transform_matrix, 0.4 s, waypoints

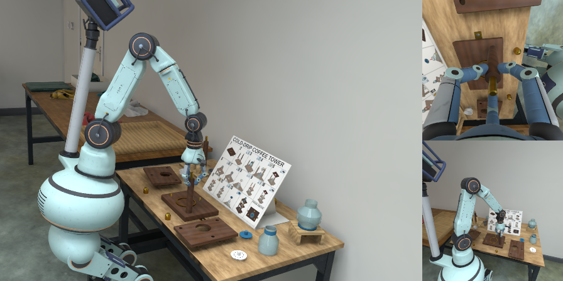R 261 -211 162, 0 0 -100, -82 57 0, 20, tips 0 -17 145, 16 9 145, -16 9 146. Base. Camera -547 -1575 839, 52 80 -30, 85 -52 9
matrix: -0.567 -0.824 0.003 0.261 -0.824 0.567 -0.002 -0.211 0.000 -0.003 -1.000 0.162; gripper: 0.020; thumb: 0.000 -0.017 0.145; index: 0.016 0.009 0.145; middle: -0.016 0.009 0.146
base: 0.000 0.000 0.000

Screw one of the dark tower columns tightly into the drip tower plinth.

matrix: -0.565 -0.825 0.003 0.261 -0.825 0.565 -0.002 -0.211 0.000 -0.004 -1.000 0.164; gripper: 0.004; thumb: 0.000 -0.002 0.137; index: -0.005 -0.001 0.132; middle: 0.004 -0.004 0.132
